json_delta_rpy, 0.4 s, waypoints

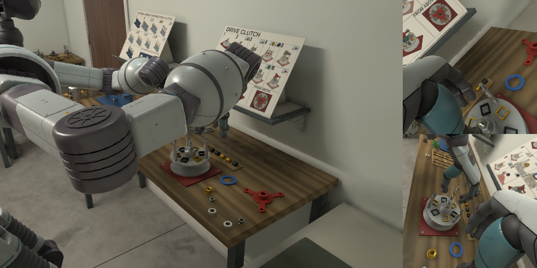R 559 -453 277, 0 0 -100, 49 87 0, 54, tips 22 21 153, 34 95 155, 9 95 154. L 596 -229 176, 1 1 -100, -94 34 0, 48, tips 21 -24 153, 34 -92 154, 9 -92 155. Base. Camera -63 -1185 702, 54 73 -42, 80 -60 0

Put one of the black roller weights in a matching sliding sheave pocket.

{"right": {"grip": 0.46, "thumb": {"thumb_x": 0.0, "thumb_y": 0.1, "thumb_z": 0.0}, "index": {"index_x": -0.2, "index_y": 0.1, "index_z": 0.0}, "middle": {"middle_x": -0.1, "middle_y": -0.1, "middle_z": 0.0}}, "left": {"position": {"x": 0.0, "y": 0.0, "z": 13.3}, "rotation": {"roll": 0.1, "pitch": 0.1, "yaw": 0.5}, "thumb": {"thumb_x": 0.1, "thumb_y": -0.6, "thumb_z": 0.0}, "index": {"index_x": 0.0, "index_y": -0.1, "index_z": 0.0}, "middle": {"middle_x": 0.0, "middle_y": 0.1, "middle_z": 0.0}}}
